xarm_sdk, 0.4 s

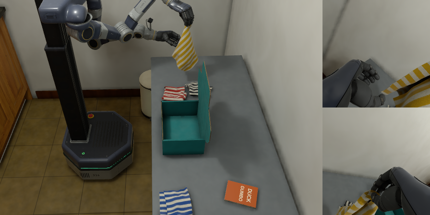R 615 -33 1163, 31 -21 -93, 77 -52 37, 0, tips 16 44 122, 21 58 125, 4 58 124, -13 55 122, -28 57 109. L 566 44 988, 69 -66 -29, -69 -72 1, 36, tips 15 -22 124, 21 -73 125, 4 -73 125, -12 -73 122, -27 -76 109. Base. Camera 455 -1609 2044, 1 72 -69, 100 -1 0
right.set_servo_cartesian([615.2, -33.5, 1162.7, 158.1, 0.3, 55.9])
right.set_gripper_position(0)
right.move_thumb(15.7, 43.7, 121.6)
right.move_index(21.4, 58.4, 124.6)
right.move_middle(3.8, 57.6, 123.9)
right.move_ring(-12.6, 54.7, 121.8)
right.move_little(-27.9, 57.0, 109.2)
left.set_servo_cartesian([566.3, 43.6, 987.8, 178.2, -73.0, -41.8])
left.set_gripper_position(319)
left.move_thumb(15.1, -22.0, 124.5)
left.move_index(20.9, -72.7, 125.4)
left.move_middle(3.9, -73.4, 125.2)
left.move_ring(-12.5, -73.0, 121.6)
left.move_little(-27.2, -75.9, 109.5)
base.move(0.0, 0.0, 0.0)

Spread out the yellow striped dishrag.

right.set_servo_cartesian([615.2, -33.6, 1162.7, 158.1, 0.3, 55.9])
right.set_gripper_position(4)
right.move_thumb(16.1, 48.4, 119.4)
right.move_index(21.1, 53.7, 123.0)
right.move_middle(3.9, 56.2, 123.3)
right.move_ring(-12.6, 55.1, 121.8)
right.move_little(-27.8, 57.0, 109.2)
left.set_servo_cartesian([578.7, 30.6, 982.8, 178.6, -73.9, -45.5])
left.set_gripper_position(265)
left.move_thumb(15.2, -24.8, 124.6)
left.move_index(20.9, -69.7, 125.1)
left.move_middle(3.8, -70.3, 125.7)
left.move_ring(-12.5, -69.3, 121.6)
left.move_little(-27.2, -71.0, 109.5)
base.move(-0.2, 0.1, 0.0)
